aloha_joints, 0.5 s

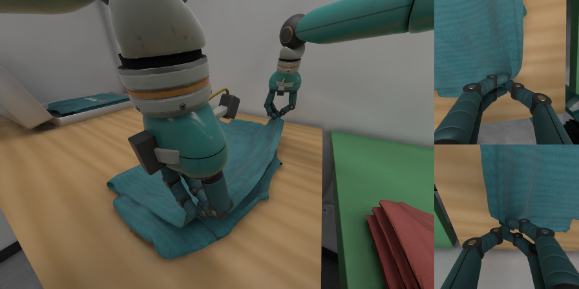R joints 77 47 -65 49 73 -77 -34, 645 -363 91, 19 -14 -97, 62 79 1, 0, tips 0 -3 144, 12 9 145, -12 -1 144. L joints 82 29 -75 113 -108 84 -47, 336 -39 92, 9 -11 -99, -84 -54 -1, 0, tips 0 5 145, 12 -5 146, -12 -5 146. Torso joints 487. Base. Head -15 30. Camera 196 -23 269, 84 -22 -50, -26 -97 0
[1.430, 0.507, -1.311, 1.976, -1.885, 1.465, -0.824, 0.00, 0.000, 0.005, 0.145, 0.012, -0.005, 0.146, -0.012, -0.005, 0.146, 1.341, 0.824, -1.129, 0.852, 1.272, -1.337, -0.589, 0.00, 0.000, -0.003, 0.144, 0.012, 0.009, 0.145, -0.012, -0.001, 0.144, 0.487, 0.000, 0.000, 0.000, -0.261, 0.523]

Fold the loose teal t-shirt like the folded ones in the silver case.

[1.439, 0.601, -1.246, 2.048, -1.874, 1.436, -0.844, 0.00, 0.000, -0.025, 0.125, 0.012, 0.019, 0.133, -0.012, 0.016, 0.133, 1.390, 0.822, -1.128, 0.882, 1.217, -1.351, -0.471, 0.00, 0.000, 0.025, 0.125, 0.012, -0.013, 0.134, -0.012, -0.020, 0.133, 0.487, 0.000, 0.000, 0.000, -0.258, 0.523]
